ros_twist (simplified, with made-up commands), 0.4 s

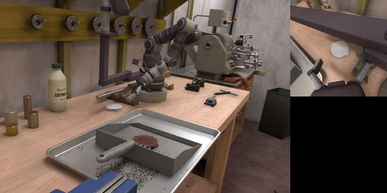R 7 -208 56, -51 -57 -64, -75 66 0, 91. Camera 554 -998 353, -48 83 -29, 85 52 8

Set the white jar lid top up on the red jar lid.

twist: {linear: {x: 0.000, y: 0.000, z: 0.000}, angular: {x: 0.00, y: 0.00, z: 0.00}}
gripper: {position: 0.091}
